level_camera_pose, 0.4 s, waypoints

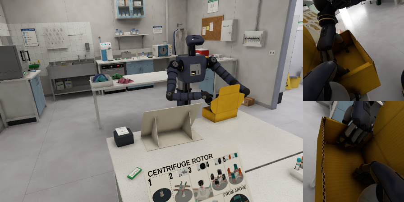R 542 710 1535, 2 100 5, 98 -1 -21, 82, tips 14 -2 125, 21 95 125, 4 96 124, -13 97 121, -27 94 107. L 677 699 1610, -20 97 16, 91 12 40, 4, tips 16 -39 123, 20 -58 124, 4 -57 124, -12 -59 120, -27 -61 108. Base. Camera 726, -2 34 94, 100 5 0
R635677634502600505598499479082t500500500i500500500m500500500r500500500l500500500 L669675653480597516591512540004t500500500i500500500m500500500r500500500l500500500 B500500500

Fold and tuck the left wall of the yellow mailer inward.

R635681634501600507598501479082t501500500m500499501l500502499 L669677652485593534591500541000t501472486i500513495m500510496r500501500l499500500
